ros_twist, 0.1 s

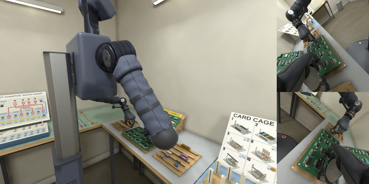R 358 -84 34, 0 0 -100, -2 100 0, 15, tips 16 26 107, 17 66 108, 6 45 63, -10 43 56, -22 41 51. L 352 155 39, 0 0 -100, -4 100 0, 24, tips 16 -20 107, 16 -74 107, 6 -44 74, -10 -40 66, -22 -39 60. Base. Camera -169 -650 506, 60 78 -18, 79 -61 0

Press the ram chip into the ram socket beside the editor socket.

right_twist: {linear: {x: -0.001, y: -0.001, z: -0.037}, angular: {x: 0.00, y: 0.00, z: 0.00}}
right_gripper: {position: 0.000}
right_thumb: {thumb_x: 0.000, thumb_y: 0.000, thumb_z: 0.000}
right_index: {index_x: 0.000, index_y: 0.000, index_z: 0.000}
right_middle: {middle_x: 0.000, middle_y: 0.000, middle_z: 0.000}
right_ring: {ring_x: 0.000, ring_y: 0.000, ring_z: 0.000}
right_little: {little_x: 0.000, little_y: 0.000, little_z: 0.000}
left_twist: {linear: {x: -0.012, y: 0.231, z: 0.002}, angular: {x: 0.01, y: 0.03, z: 0.08}}
left_gripper: {position: 0.024}
left_thumb: {thumb_x: 0.000, thumb_y: 0.000, thumb_z: 0.000}
left_index: {index_x: 0.000, index_y: 0.000, index_z: 0.000}
left_middle: {middle_x: 0.000, middle_y: 0.000, middle_z: 0.000}
left_ring: {ring_x: 0.000, ring_y: 0.000, ring_z: 0.000}
left_little: {little_x: 0.000, little_y: 0.000, little_z: 0.000}
cmd_vel: {linear: {x: 0.000, y: 0.000}, angular: {z: 0.00}}
